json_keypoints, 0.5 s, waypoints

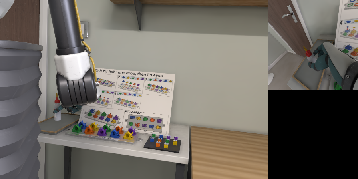R 480 -168 82, 20 77 -60, 97 -24 2, 14, tips 15 27 125, 15 67 125, 7 45 63, -10 43 56, -22 42 51. Base. Camera -623 -263 336, 97 -21 -13, -21 -98 6
{"arm": {"points": [456.0, -260.7, 154.3, 464.0, -164.1, 81.5, 496.7, -172.3, 82.1], "thumb": [14.7, 27.1, 124.6], "index": [15.0, 66.6, 125.4], "middle": [6.6, 45.1, 62.6], "ring": [-9.7, 42.7, 56.3], "little": [-21.7, 41.7, 51.0]}, "base": [0.0, 0.0, 0.000]}

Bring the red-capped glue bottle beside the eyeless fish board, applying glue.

{"arm": {"points": [454.8, -259.9, 132.5, 469.9, -161.4, 64.9, 489.2, -166.4, 64.9], "thumb": [15.3, 37.1, 122.1], "index": [16.3, 57.5, 123.1], "middle": [6.6, 45.2, 62.6], "ring": [-9.9, 42.1, 56.7], "little": [-21.3, 41.7, 51.0]}, "base": [-0.1, -0.4, 0.000]}
